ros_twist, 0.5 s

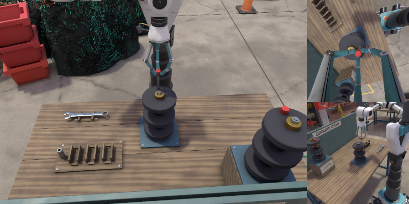R 415 95 353, 11 2 -99, -77 64 -7, 16, tips 0 -14 199, 14 8 199, -11 7 199. Base. Camera 1139 296 971, -65 -20 -73, -29 96 -1

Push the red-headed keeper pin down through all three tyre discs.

twist: {linear: {x: 0.000, y: -0.001, z: -0.090}, angular: {x: 0.00, y: -0.01, z: 0.00}}
gripper: {position: 0.001}
thumb: {thumb_x: 0.000, thumb_y: 0.000, thumb_z: 0.000}
index: {index_x: -0.002, index_y: 0.001, index_z: -0.001}
middle: {middle_x: 0.000, middle_y: 0.000, middle_z: 0.000}
cmd_vel: {linear: {x: 0.000, y: 0.000}, angular: {z: 0.000}}
